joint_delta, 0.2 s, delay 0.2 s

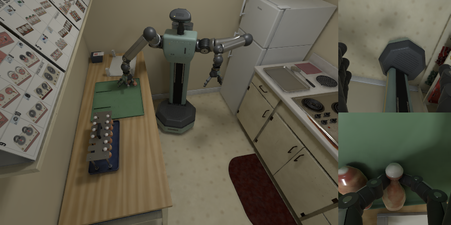R joints 128 -9 136 120 29 27 -126, 376 -443 29, -22 -12 -97, 34 -94 4, 9, tips 0 -15 145, 23 94 136, 0 12 146, -23 97 134. L joints 155 68 -140 138 -83 23 -90, 355 341 131, 0 0 -100, 48 -88 0, 126, tips 0 76 145, 23 -74 147, 0 -74 147, -23 -74 147. Torso joints 674. Base. Camera 1650 154 1106, -67 -10 -74, -16 99 1

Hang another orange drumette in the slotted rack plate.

R526486488501510531500491t500503499i500500500m500495498r500491506 B500500500
